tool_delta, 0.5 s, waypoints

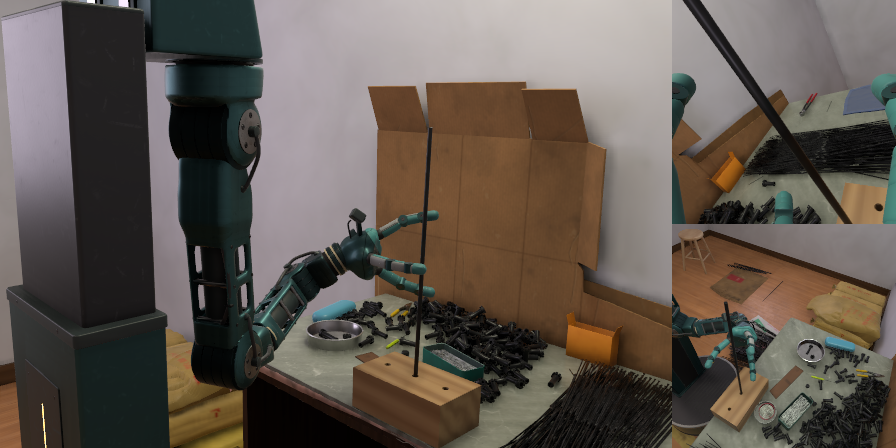R 169 280 1124, 96 0 -29, -15 85 -50, 148, tips 0 -85 152, 73 42 152, -73 42 152. Camera 1303, 0 19 98, 100 -2 0

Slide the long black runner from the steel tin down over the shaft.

R499499452499500500477t500514500i487493500m512493500
